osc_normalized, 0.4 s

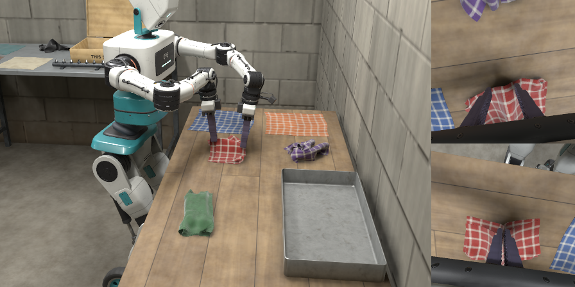R 382 -105 57, 12 2 -99, -19 98 0, 6. L 497 -75 44, -12 -3 -99, 19 -98 0, 56. Base. Camera 914 -1910 876, -25 88 -41, 96 28 0

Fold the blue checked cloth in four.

[0.000, 0.000, 0.000, 0.000, 0.000, 0.000, 0.88, -0.001, 0.002, -0.086, 0.001, -0.001, -0.014, 0.13, 0.000, 0.000, 0.000]
